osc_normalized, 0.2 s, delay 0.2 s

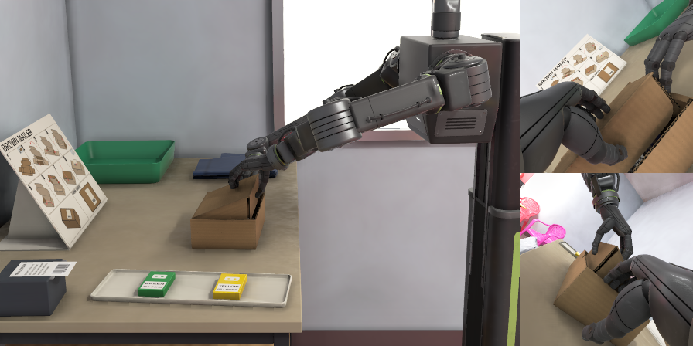R 507 -196 861, 18 60 -78, 20 75 63, 62, tips 12 2 105, 18 76 105, 3 77 105, -11 78 102, -23 77 91. L 525 -72 911, 31 -15 -94, -84 41 -35, 49, tips 13 -9 105, 17 -71 106, 3 -71 105, -10 -71 102, -23 -73 92. Base. Camera 608 1762 1425, -6 -97 -25, -100 7 -2

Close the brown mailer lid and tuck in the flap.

[-0.012, -0.019, 0.052, -0.040, 0.019, -0.019, -0.19, 0.000, 0.000, 0.000, 0.000, 0.000, 0.000, 0.000, 0.000, 0.000, 0.000, 0.000, 0.000, 0.000, 0.000, 0.000, -0.053, 0.038, -0.030, 0.009, 0.018, -0.002, -0.38, -0.004, 0.024, 0.000, 0.000, -0.018, -0.001, 0.000, -0.013, 0.000, 0.000, -0.010, 0.000, 0.000, -0.009, -0.004, 0.000, 0.000, 0.000]
